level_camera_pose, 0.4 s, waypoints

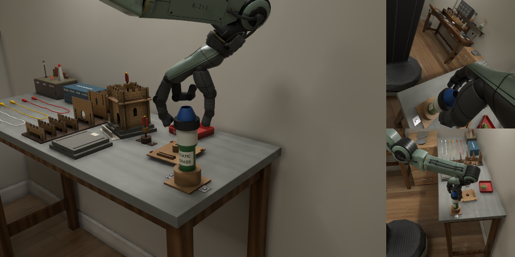R -17 243 736, 0 100 0, -98 0 20, 66, tips 19 14 148, 31 98 150, 8 99 150, -13 49 80. Base. Camera 405, 0 34 94, 100 1 0
R496561434500600500402500520066t500500500i500500500m500500500r500500500 B500500500

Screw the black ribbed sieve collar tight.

R496561434500600500402500520053t500507500i500492500m500492500
